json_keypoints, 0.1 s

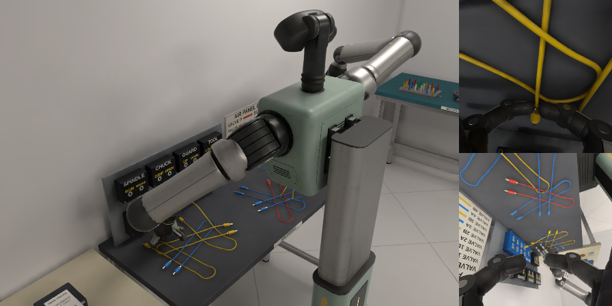R 347 -493 346, 18 55 -82, -95 32 0, 20, tips 0 -20 129, 23 99 132, 0 18 131, -23 103 129. L 547 219 2, 40 -1 -92, -12 99 -6, 3, tips 0 12 129, 23 -103 129, 0 -8 131, -23 -99 132. Base. Camera -527 971 1077, 60 -65 -47, -74 -67 -2
{"right": {"points": [325.8, -558.5, 444.0, 366.3, -499.3, 345.7, 328.2, -486.6, 345.9], "thumb": [0.0, -19.7, 128.7], "index": [23.0, 98.9, 132.4], "middle": [0.0, 18.2, 130.8], "ring": [-23.0, 102.7, 128.9]}, "left": {"points": [498.8, 219.6, 112.4, 545.6, 230.3, 1.8, 548.3, 207.5, 3.1], "thumb": [0.0, 12.3, 128.6], "index": [23.0, -102.5, 129.3], "middle": [0.0, -8.4, 130.8], "ring": [-23.0, -99.4, 132.0]}, "base": [0.0, 0.0, 0.000]}

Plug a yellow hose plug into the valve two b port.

{"right": {"points": [326.2, -558.6, 443.9, 366.7, -499.4, 345.7, 328.5, -486.7, 345.8], "thumb": [0.0, -19.8, 128.4], "index": [23.0, 103.7, 127.8], "middle": [0.0, 18.5, 131.1], "ring": [-23.0, 102.8, 128.8]}, "left": {"points": [498.0, 219.0, 111.0, 544.8, 228.1, 0.4, 547.2, 208.3, 1.6], "thumb": [0.0, 3.7, 124.1], "index": [23.0, -96.4, 134.4], "middle": [0.0, 5.7, 121.8], "ring": [-23.0, -95.2, 135.7]}, "base": [0.1, 0.1, 0.000]}
